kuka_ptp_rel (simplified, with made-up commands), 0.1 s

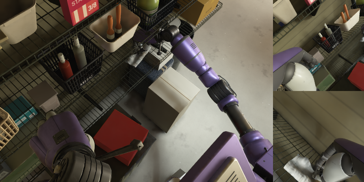R joints 89 26 -38 49 61 -64 -19, 1159 -420 659, 12 6 -99, 90 41 13, 0, tips 26 71 218, 37 93 221, 7 88 219, -22 88 213, -48 92 191. L joints 152 41 -72 97 98 -112 59, 642 280 1238, 0 0 -100, -100 0 0, 168, tips 26 19 216, 37 -182 218, 7 -183 219, -22 -184 213, -49 -181 180. Torso joints 131. Camera 409 283 1994, 33 -33 -88, -60 -79 7

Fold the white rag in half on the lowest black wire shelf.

R: PTP_REL {A1 -2.65, A2 1.50, A3 2.05, A4 3.11, A5 1.98, A6 2.07, A7 -0.57}
